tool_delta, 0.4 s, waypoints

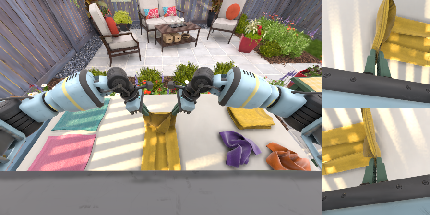R 65 431 315, -38 93 1, -1 -2 100, 4. L -72 431 312, 37 93 0, 0 0 -100, 6. Base. Head 0 52. Camera 1363, 0 78 62, 100 0 0

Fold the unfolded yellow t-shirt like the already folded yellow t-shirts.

R505454485500500500497 L506547487500500500502 B500500500 E501500
